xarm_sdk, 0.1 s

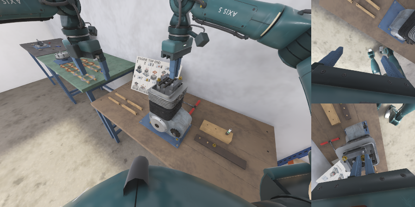R 473 -128 391, 1 0 -100, -64 77 0, 11. L 525 183 386, 0 0 -100, -46 -89 0, 110. Base. Head -7 43. Camera 112 -10 583, 73 -9 -68, -13 -99 0
right.set_servo_cartesian([472.7, -128.1, 390.7, -179.9, 0.3, -140.1])
right.set_gripper_position(85)
left.set_servo_cartesian([524.8, 182.9, 386.0, -179.9, -0.2, -27.3])
left.set_gripper_position(850)
base.move(0.0, 0.0, 0.0)
head.move(-7.3, 42.9)

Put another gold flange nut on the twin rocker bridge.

right.set_servo_cartesian([471.7, -128.8, 379.7, -179.9, -0.4, -140.1])
right.set_gripper_position(48)
base.move(0.1, 0.1, 0.0)
head.move(-7.1, 42.9)
